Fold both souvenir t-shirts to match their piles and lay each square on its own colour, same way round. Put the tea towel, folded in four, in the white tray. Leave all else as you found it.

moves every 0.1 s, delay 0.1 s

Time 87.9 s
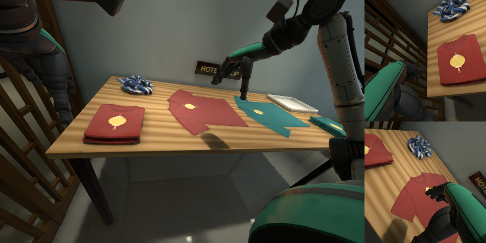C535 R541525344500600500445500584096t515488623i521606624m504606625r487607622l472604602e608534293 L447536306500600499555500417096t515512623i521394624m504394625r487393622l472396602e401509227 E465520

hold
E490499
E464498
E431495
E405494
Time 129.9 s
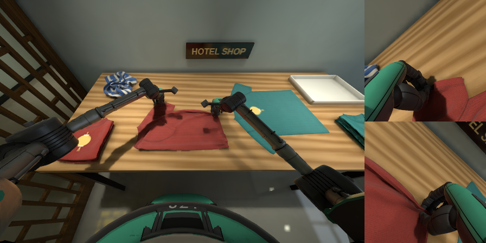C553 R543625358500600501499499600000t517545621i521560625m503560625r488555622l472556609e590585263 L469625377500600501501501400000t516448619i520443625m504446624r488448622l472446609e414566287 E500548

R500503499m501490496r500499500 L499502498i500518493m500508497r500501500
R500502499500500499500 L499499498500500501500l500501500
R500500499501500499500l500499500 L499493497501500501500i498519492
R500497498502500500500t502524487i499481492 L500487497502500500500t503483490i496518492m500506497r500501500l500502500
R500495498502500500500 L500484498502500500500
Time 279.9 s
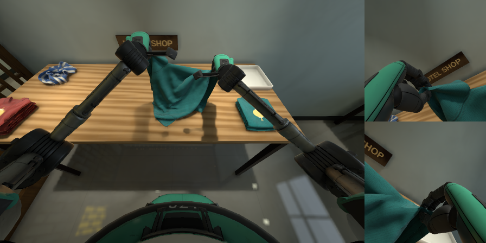C553 R537577383505581558506441581000t516546621i521561626m504560626r487553621l472555610e590576275 L465557380491577563511564424000t516454621i523441625m505443624r487447622l473445609e411571281 E500548

L500499499
hold
hold
hold
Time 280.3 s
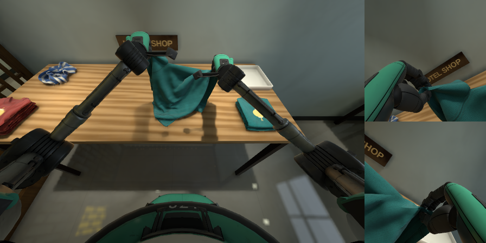C553 R537577383505581559506441581000t516546621i521561626m504560626r487553621l472555610e590576275 L465557380491577563511564424000t516454621i523441625m505443624r487447622l473445609e411571281 E500548

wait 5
R501503504 L501503504e500498502
R502506508 L503507509500499500500e504499504
R502510514 L504512515500498500500e509501505
R503513518501501501500 L505515519e512502506
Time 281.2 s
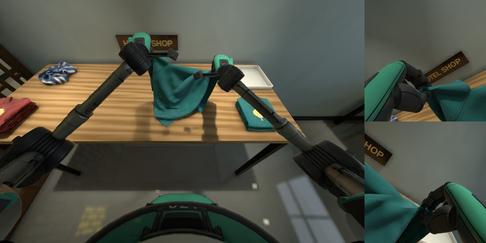C553 R538580386505581559506441581000t516546621i521561626m504560626r487553621l472555610e589576276 L466560384490577563512564424000t516454621i523441625m505443624r487447622l473445609e413571283 E500548

R503515520 L505517521501499500500e512502506
R503516519501500500500 L504519521500498500500e513501506
R503515519502500500500 L504518521
R503515518 L504517520
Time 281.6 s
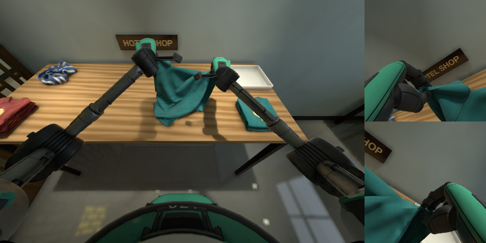C553 R539586395505580560507440580000t516546621i521561626m504560626r487553621l472555610e585576278 L468568393489577563514564424000t516454621i523441625m505443624r487447622l473445609e418571285 E500548

R503516518502500500500 L504518520501500500500
R503515518 L503518520
R503516518 L503519520501500500500
R504516518501500500500 L503519520
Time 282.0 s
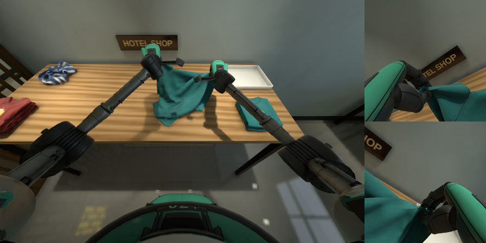C553 R541593403505579561507439579000t516546621i521561626m504560626r487553621l472555610e580577281 L469576402489577563514564425000t516454621i523441625m505443624r487447622l473445609e424571288 E500548

R503516518502500500500 L503520519502501501500
R503515518502501500500e487497509 L502519519
R503516517502501500500e486496510 L502519519502502500500
R503516517 L501519518
